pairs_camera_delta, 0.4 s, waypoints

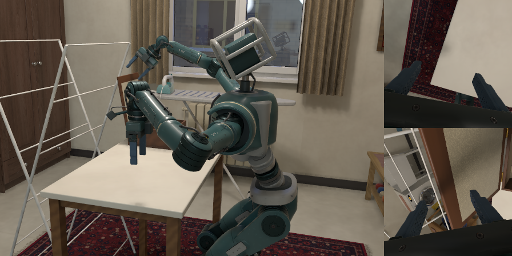R -293 -286 1921, -70 69 19, 70 72 -1, 74. L -171 89 1211, -3 97 24, 15 -23 96, 90. Base. Camera 550, 3 -97 -24

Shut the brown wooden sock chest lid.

R: position x=-10 y=+13 z=+4 rotation rx=+0.1 ry=+0.0 rz=+0.2 grip=-8 | L: position x=+0 y=+0 z=+0
